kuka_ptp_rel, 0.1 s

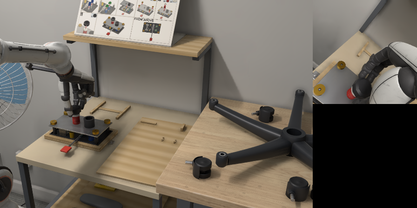R joints -4 -11 120 -5 40 -21, 558 68 125, -1 -1 -100, 98 18 -1, 48, tips 22 32 177, 33 101 178, 9 101 178, -14 57 93, -30 56 84. Torso joints 342. Base. Camera -494 -786 785, 81 39 -44, 43 -90 1

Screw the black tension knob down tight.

PTP_REL {A1 1.58, A2 0.82, A3 -0.73, A4 5.33, A5 2.15, A6 -10.86}
GRIP(48.0)
